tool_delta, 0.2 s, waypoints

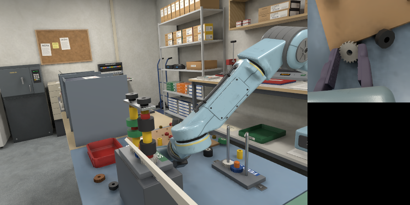R 28 325 603, -25 68 69, 96 6 29, 30. Camera 344, -2 22 98, 100 8 0

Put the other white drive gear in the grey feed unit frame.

R520514461501500500470
